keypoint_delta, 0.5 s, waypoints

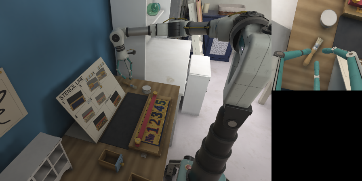R -60 632 996, 21 98 -5, -55 8 -83, 36, tips 0 -24 199, 22 12 200, -21 12 199. Base. Camera 716, -1 60 80, 100 2 0

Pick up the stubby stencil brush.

R480536515504499501501502504t500501500i500500500m500500500
